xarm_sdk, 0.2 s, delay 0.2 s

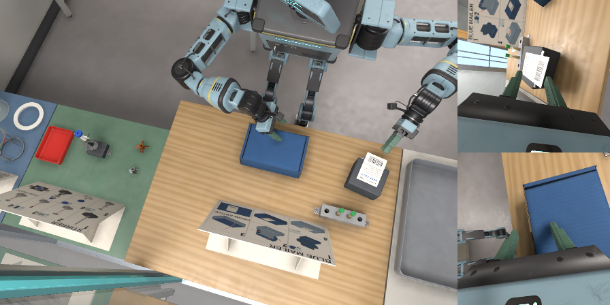R 460 18 88, -1 58 -82, 100 2 0, 65. L 448 403 117, 79 -37 -49, -49 9 -87, 46. Base. Camera 1000 63 1337, -30 -16 -94, -29 95 -7
right.set_servo_cartesian([460.5, 17.5, 87.8, 179.9, -35.3, 91.4])
right.set_gripper_position(502)
left.set_servo_cartesian([447.9, 402.7, 116.7, -119.3, -6.0, -111.4])
left.set_gripper_position(355)
base.move(0.0, 0.0, 0.0)

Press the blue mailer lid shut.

right.set_servo_cartesian([462.3, -9.6, 122.0, 179.1, -35.0, 88.3])
right.set_gripper_position(464)
left.set_servo_cartesian([460.6, 395.2, 100.7, -119.4, -6.5, -111.9])
